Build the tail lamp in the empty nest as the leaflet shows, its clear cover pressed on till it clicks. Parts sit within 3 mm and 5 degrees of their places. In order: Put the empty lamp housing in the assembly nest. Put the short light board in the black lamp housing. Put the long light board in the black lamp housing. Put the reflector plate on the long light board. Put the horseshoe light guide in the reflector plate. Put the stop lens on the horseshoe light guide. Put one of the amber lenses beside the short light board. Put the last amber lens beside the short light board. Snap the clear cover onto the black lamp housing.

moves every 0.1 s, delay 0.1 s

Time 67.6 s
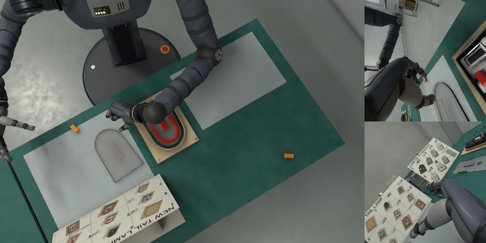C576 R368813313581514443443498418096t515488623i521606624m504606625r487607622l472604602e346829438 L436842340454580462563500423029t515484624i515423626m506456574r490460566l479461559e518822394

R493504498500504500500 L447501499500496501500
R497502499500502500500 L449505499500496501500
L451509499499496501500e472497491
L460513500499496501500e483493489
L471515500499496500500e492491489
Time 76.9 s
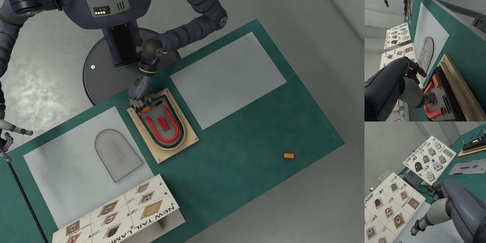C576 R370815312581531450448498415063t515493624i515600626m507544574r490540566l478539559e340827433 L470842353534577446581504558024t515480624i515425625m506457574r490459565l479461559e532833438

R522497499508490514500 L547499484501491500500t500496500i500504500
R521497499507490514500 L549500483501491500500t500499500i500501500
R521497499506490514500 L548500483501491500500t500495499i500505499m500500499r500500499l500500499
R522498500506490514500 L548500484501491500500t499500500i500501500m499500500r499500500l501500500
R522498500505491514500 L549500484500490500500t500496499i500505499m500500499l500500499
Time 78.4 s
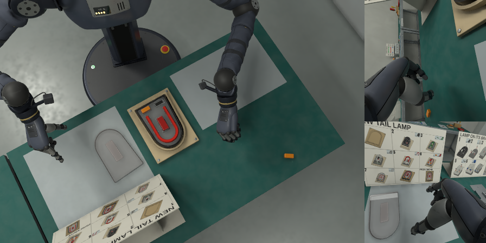C576 R406814314535594500503499400064t515493624i515601625m507544574r490540566l478539559e327805376 L552842327554580475540501592015t515475624i516432626m506457574r490460566l478461560e557813436

R523500502499490515500 L549500484501491500500
R524503501499490515500 L548500483500491501500
R524506501498491515500 L548501483500491501500
R524511501497491515500 L548504484501491500500
R524515502496490515500 L545508485500490500500
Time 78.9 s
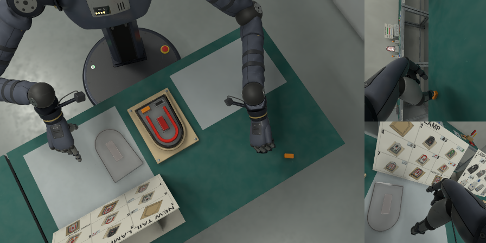C576 R416816315509600501519499402064t515493624i515601625m507544574r490540566l478539559e339806363 L577842319556581485525501597015t515475624i516432626m506457574r490460566l478461560e558810428

R523520502496490515500 L537513487500491500500
R523524502496490514500 L529515489500491500500
R523527503495490514500 L518513493500493500500
R523528503494491514500 L509509496500496500500
R522527503493491514500 L503504499500498499500
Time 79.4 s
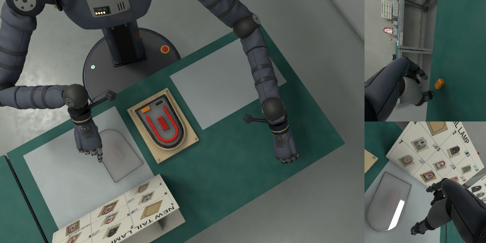C576 R429829316478597491540500408064t515493624i515601625m507544574r490540566l478539559e356810355 L596849313557582496508500600015t515475624i516432626m506457574r490460566l478461560e554809416

R521525503493490513500
R518521503493490513500
R514517503493491513500
R509512502494493510500 L500500500
R504507502496495506500
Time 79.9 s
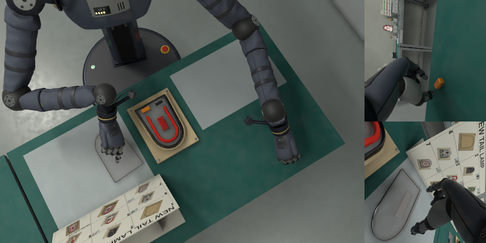C576 R439841317458587473555500417064t515493624i515601625m507544574r490540566l478539559e366812353 L596850313557582496507500600015t515475624i516432626m506457574r490460566l478461560e554810416

R501504501498497503500
hold
R500500500
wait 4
L501499501
hold
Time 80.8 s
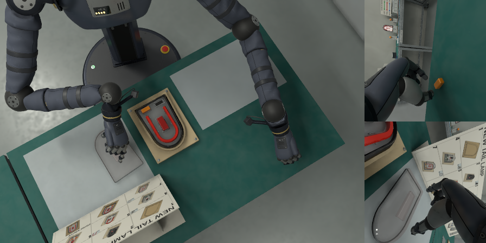C576 R439842317456584469558500419064t515493624i515601625m507544574r490540566l478539559e367812353 L596850313557582496507500600015t515475624i516432626m506457574r490460566l478461560e554809416

hold
hold
L499505500500499500500
L499511500
L499514500
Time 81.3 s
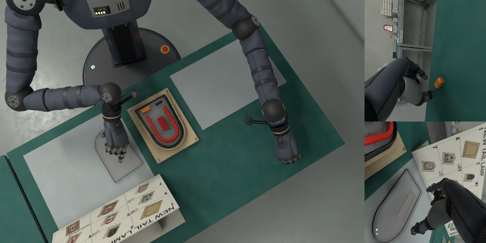C576 R439842317456584469558500419064t515493624i515601625m507544574r490540566l478539559e366812353 L597850313557582497506500600015t515475624i516432626m506457574r490460566l478461560e554810416

L500513500t500495500i500505500
L500511500t500494500
L500507500i500506500
L500504500t500495500i500506500
Lt500496500i500506500
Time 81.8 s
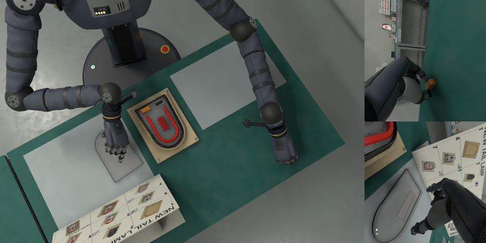C576 R439842317456584469558500419064t515493624i515601625m507544574r490540566l478539559e366812353 L597857313557582497506500600008t515470624i516436626m506457574r490460566l478461560e552811415

Lt500496500i501506500
L500500500t500498499i500504499l501500499
Lt500493498i501507497m500500498r500500498l501500498
Lt501489496i502511495m500500497r500500497l501500497
L500497500t501488496i502511496
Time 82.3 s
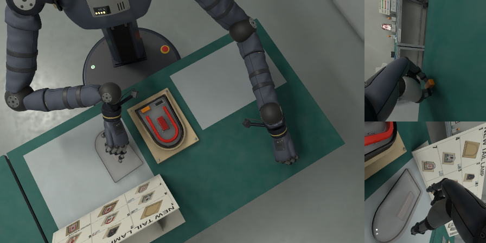C576 R439842317456584469558500419064t515493624i515601625m507544574r490540566l478539559e366812353 L597857313557582497506500600004t515468625i516441626m506457574r490460565l479461559e552812415

L499485500t501487496m500500497r500500497l501500497
L499471500499501500500m500500497r500500497
L495465503499507500500t501489497m500500497l501500498
L489467507499512500500i502512496m500500497r500500497l500500498
L481475511499516500500
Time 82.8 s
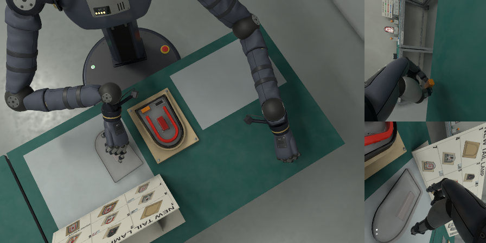C576 R439842317456584469558500419064t515493624i515601625m507544574r490540566l478539559e366812353 L595845313557582492513501599003t515467624i516441625m506456569r490460561l479461555e557808420

L474484513499518500500m500500497r500499497l500500498
L470492515499518501500
L469498515499518501500m500500497r500499498l500499498
L470501515498519501500
L470501515498519501500
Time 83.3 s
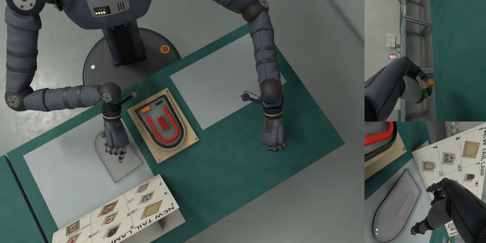C576 R439842317456584469558500419064t515493624i515601625m507544574r490540566l478539559e366812353 L581838319552581474542503591003t515467624i516441625m507456566r490459558l479460553e563805432

L469501515499518501500t502488497m500499498r500499499l500499499
L469501515499518501500
L470501515498518501500
L470501514498518501500r499499499l500499499
L470501514499519501500
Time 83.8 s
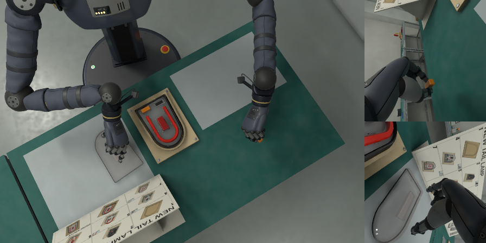C576 R439842317456584469558500419064t515493624i515601625m507544574r490540566l478539559e366812353 L562839327537580453573506569004t515467624i516441625m507455563r490458556l478459551e567799444

L470501514499519501500
L470501514499518502500
L471500514499518502500
L471500514499519501500
L471500514499519501500
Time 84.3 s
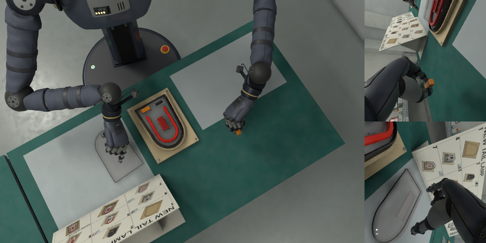C576 R439842317456584469558500419064t515493624i515601625m507544574r490540566l478539559e366812353 L545839335517579441592509539004t515467624i516441625m507455563r490458556l478458550e568797448

L470500514500518502500
L471500513500518502500
L471500512499518502500
L470500512499518502500
L471501513500518501500
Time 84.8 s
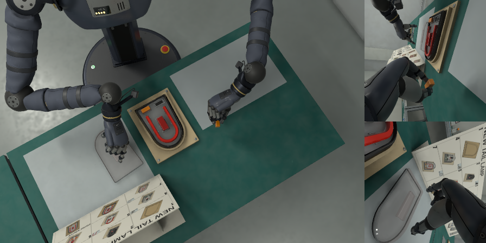C576 R439842317456584469558500419064t515493624i515601625m507544574r490540566l478539559e366812353 L528839342493578438599512505004t515467624i516441625m507455563r490458556l478458550e566801447

L471500513500518501500
L471500513500518502500
L471500512500518502500
L471500512500518502500
L470500512500518502500
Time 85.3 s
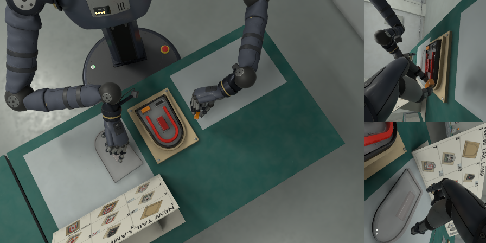C576 R439842317456584469558500419064t515493624i515601625m507544574r490540566l478539559e366812353 L510839349471577444595515471004t515467624i516441625m507455563r490458556l478458550e563806441

L470500512500518502500
L470500511500518502500
L471501511501518502500
L471501512501518501500t503488496i501511497r500499500
L471502511501518501500
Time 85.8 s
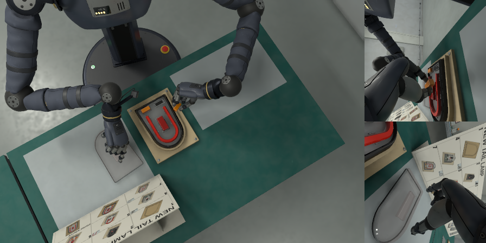C576 R439842317456584469558500419064t515493624i515601625m507544574r490540566l478539559e367812353 L493839356451576458578518440004t515467624i516441625m507455563r490458556l478458550e558812431

L473504510501518502500
L478506508501518502500e488506477
L483507506501517501500t500490497i502513496
L490506503500513501500
L495504501500509501500
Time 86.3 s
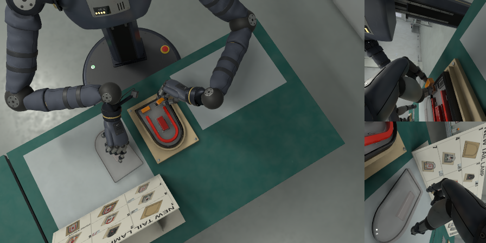C576 R439842317456584469558500419064t515493624i515601625m507544574r490540566l478539559e367812353 L480842361438575477554520418003t517466624i515440626m507455563r490457556l478458550e551815420

L498502501
hold
hold
hold
L500500499498505501500
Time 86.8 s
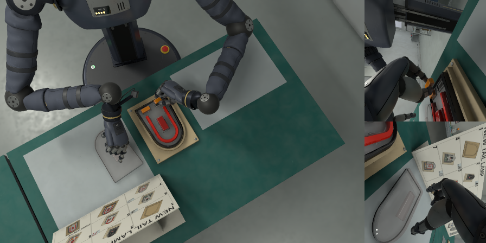C576 R439842317456584469558500419064t515493624i515601625m507544574r490540566l478539559e366812353 L479843361436574481549521415003t517466624i515440626m507455563r490457556l478458550e550815419

L501501498496509503500
L501505498497506502500
L500509499t499490497
L499510500
L500509501
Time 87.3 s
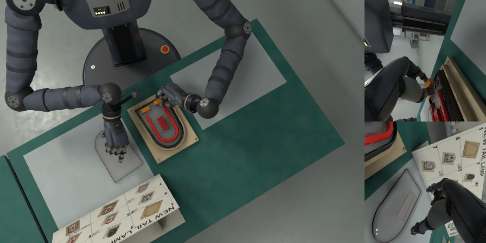C576 R439842317456584469558500419064t515493624i515601625m507544574r490540566l478539559e366812353 L479846361433572484541518411003t516466624i515440626m507455563r490457556l478458550e548816416

L500506501
L500504500
L501502499
L502501499
L502500500499500499500
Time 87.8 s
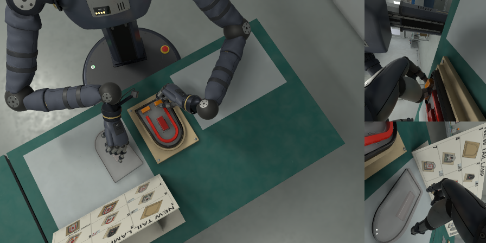C576 R439842317456584469558500419064t515493624i515601625m507544574r490540566l478539559e366812353 L480848361433572484541519411003t516466624i515440626m507455563r490457556l478458550e548817417

L502500500498500498500
L500500500498501495500
L499500500498501492500t500492498i502510497
L498500500499500493500t500497499i501503499
L498500500500500495500t500501500i500499500
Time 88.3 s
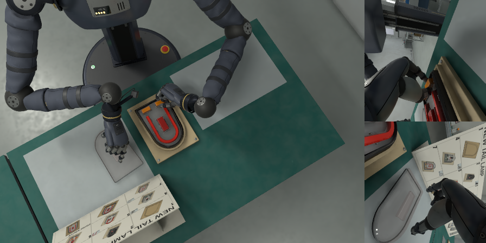C576 R439842317456584469558500419064t515493624i515601625m507544574r490540566l478539559e366812353 L480848361439577482542512410003t516466624i516440626m507455563r490457556l478458550e549816416

L499500500500500497500t500502500i499498500
Lt500503500i499497500
Lt500504500i499496500
hold
Lt500504500i499495500
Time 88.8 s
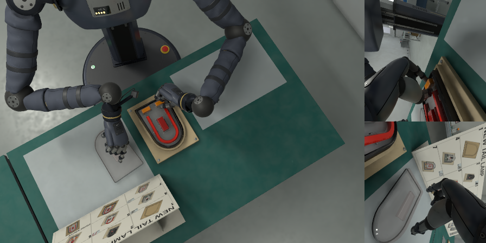C576 R439842317456584469558500419064t515493624i515601625m507544574r490540566l478539559e366812353 L480848361442579482543510410007t515469624i515438625m507455563r490457556l478458550e549815415

hold
Lt500504500i499495500
Li499495501
L500500500t501505501i499492501m500500502r500501501l500501501
R500506500 L500493501t501505501r500501502l501503503
R500513501 L499485501t501505501m500501507r500502506l500501504
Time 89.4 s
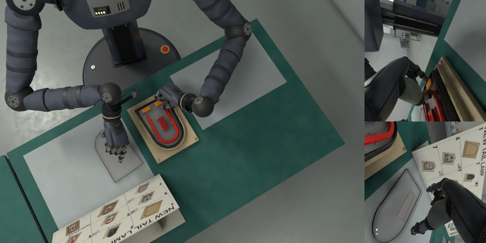C576 R439842317456584469558500419064t515493624i515601625m507544574r490540566l478539559e366812353 L480848361442579482543510410011t515472624i515436625m507455563r490457556l478458551e549815415

R500516501 L500479500t500501500i500502499m500501504r500501504l501502504
R500517500499500500500e499503503 L500477500t500498500i501504500m500501507l501501505
R501516500e499502503 L500480500t500497500i501504500m500500505r500502503l501501504
R500515500t500502500i500499500e499503503 L500485500m500500505r500502503l500500503
R500512501t500505500i500497500 L500492500t499498500r500501503l500500502
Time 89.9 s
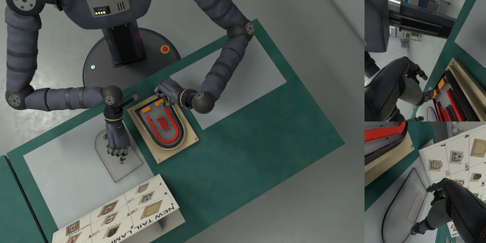C576 R439851317455584468558500418064t515493624i515601625m507544574r490540566l478539559e366815355 L480837361442579482543510410014t516474625i515433626m507457572r490460562l479461558e551812413

R500508500i500496500 Lr500500502
R500504500t500504500i500496500
R500502500t500504500i500496500 Lr500499502
R500501500t500505500i500496500
Ri500496500
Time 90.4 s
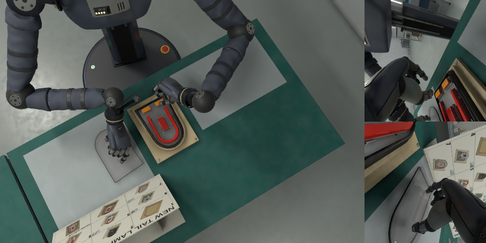C576 R439854317456584468558500419055t515499624i515594626m507544574r490540566l478539559e366815356 L480836361442579482543510410012t515472625i515433626m507457574r490460565l478461559e551812413

R500501500t501500500i500496500
Ri500495500
Rt501503500i500499500
Rt501512501i501491501m500500499r500500499l500500499
Rt501520501i501484501m500500497r500500497l501500497
Rt502524500i502479500
R500495500m500500497r500500497 L502497500500499500500
R500482500i502479500m500500497r500500497l501501498 L509491500500497500500
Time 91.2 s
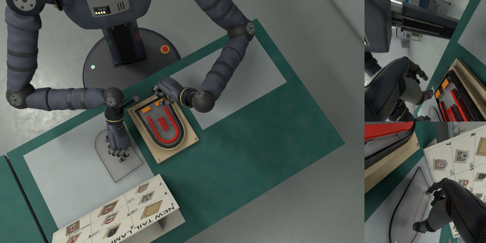C576 R439854317455584468558500419051t514502625i515591626m507544571r490540563l479539557e366815356 L480836361442579482543511410012t515472625i515433626m507457574r490460566l478461559e551812413

R500469500500497500500m500500497l501501498 L519486500500494500500
R502464502500491500500m500500497r500500497l500500498 L531486501500491500500
R503468504500486500500m500500497r500500497l500500498 L539490501500489500500
R506477505500483500500 L542495501500489500500e521483527
R507486506500482500500m500500497r500501498l500501498 L539499501500489500500
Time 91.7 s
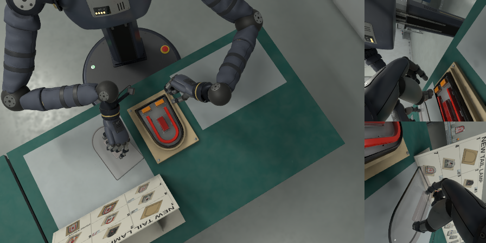C576 R441839318461584462570500429051t515502625i516591626m507544567r490540559l479540554e362809352 L495830361445579473556510418012t515472625i515433626m507457574r490460566l478461559e560805424

R508494506500481500500 L532505501500488500500
R508499506500481500500e486490498 L523508501500489500500
R508500506500482500500m500501498r499501498l500501499e486489498 L513508500500493500500
R507499506500482500500 L506506500500496500500
R507500506501481499500
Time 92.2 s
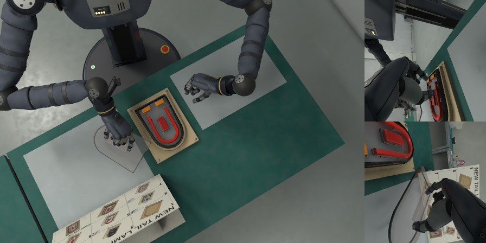C576 R446836321477583450591500458051t515502625i516591626m507545563r490541557l478541552e354804351 L509833361451579464570511429012t515472625i515433626m507457574r490460566l478461559e565802434

R508500506501481499500r500502499
R508499505500482500500
R508500505500482500500
R507500505500481500500
R507500506500481499500
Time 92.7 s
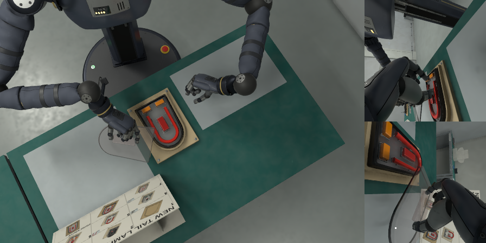C576 R451836324496584445600500493051t515502625i516591626m507545563r490543556l478541551e349798351 L509833361451579463570511430012t515472625i515433626m507457574r490460566l478461559e565802434

R507500505500482499500
R508500505500482500500
R508500505501481500500
R508499505501481500500
R508499504500482500500
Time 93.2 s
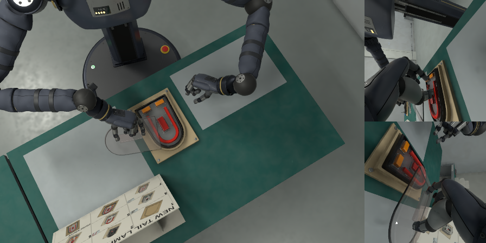C576 R456836327516584448596500528051t515502625i516591626m507545563r490543556l478541551e347791348 L509833361451579463570511430012t515472625i515433626m507457574r490460566l478461559e565802434

R508500504500482500500
R508500505500481500500
R508500505500481500500
R508500505501481500500
R508499504501481500500
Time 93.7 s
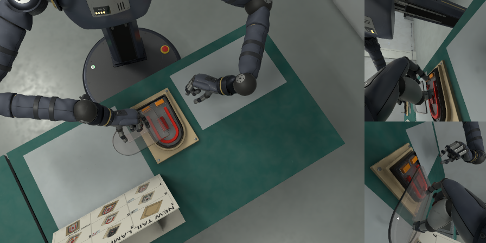C576 R461836329531584455582500557051t515502625i516591626m507545563r490543556l478541551e349785344 L509833361451579463570511430012t515472625i515433626m507457574r490460566l478461559e565802434

R508499504500481500500
R508500504500481500500
R509500505500481500500
R509500505500481500500
R509500504500481500500
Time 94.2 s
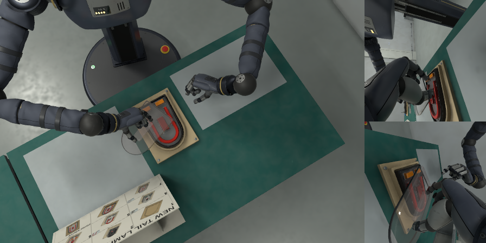C576 R466836332545584469556500583051t515502625i516591626m507545563r490543556l478541551e356786341 L509833361451579463570511430012t515472625i515433626m507457574r490460566l478461559e565802434

R509500504500482500500e520502494
R509500504500482500500e521501494
R509500504500481500500e523501494
R509500504500481500500
R509499504500482500500
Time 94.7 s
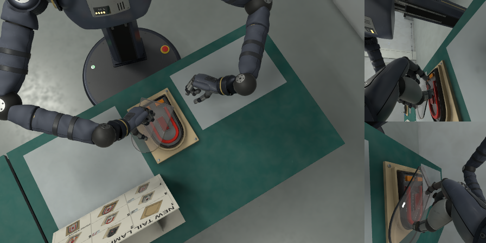C576 R471836335553584488523500597051t515502625i516591626m507545563r490543556l478541551e368787338 L509833361451579463570511430012t515472625i515433626m507457574r490460566l478461559e565802434

R509499504500482500500
R509500504500482501500
R510500504500482501500
R510501503500481500500
R509503503500481500500
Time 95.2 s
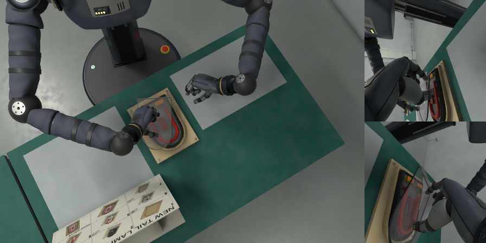C576 R477836339554584509484499599051t515502625i516591626m507545563r490543556l478541551e387788336 L509833361451579463570511430012t515472625i515433626m507457574r490460566l478461559e565802434

R509505503499482500500e532495500
R507507502499482500500e531495502
R505507502500484501500e528497504
R503505501500489501500
R501503500499493500500
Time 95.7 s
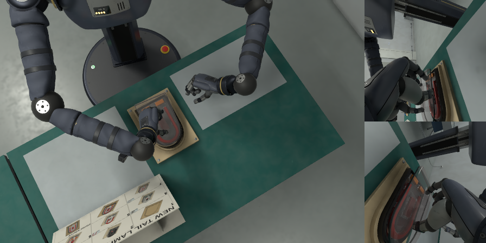C576 R481839341548584526453499588051t515502625i516591626m507545563r490543556l478541551e403786338 L509833361451579463570511430012t515472625i515433626m507457574r490460566l478461559e565802434

R500501500
hold
R500499500500500500500
hold
R500501500
R501505500501500499500
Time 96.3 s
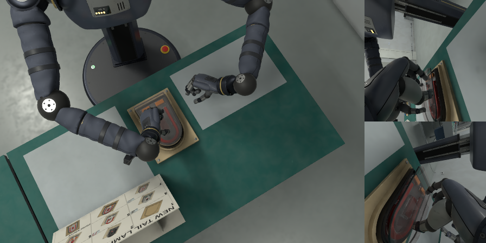C576 R481840341547584528449500586051t515502625i516591626m507545563r490543556l478541551e404786338 L509833361451579463570511430012t515472625i515433626m507457574r490460566l478461559e565802434

R502507500502500498500
R501507500
R500507500
R500506500
R500504501
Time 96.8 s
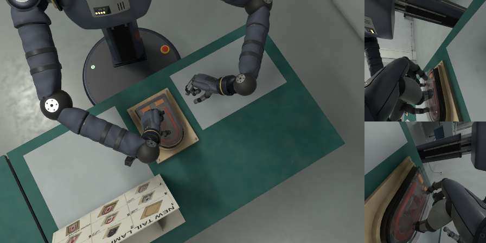C576 R481844341548582529449499586051t515502625i516591626m507545563r490543556l478541551e405788339 L509833361451579463570511430012t515472625i515433626m507457574r490460566l478461559e565802434

R500504501
R500503500
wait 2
R500502500
R500505500
R500507500
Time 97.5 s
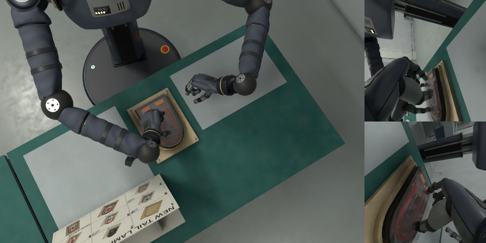C576 R481845341549582529449499586051t514502624i515591626m507545563r490543556l478541551e405789339 L509833361451579463570511430012t515472625i515433626m507457574r490460566l478461559e565802434

R500510500
R501512501
R501514501
R502515501
R502515502
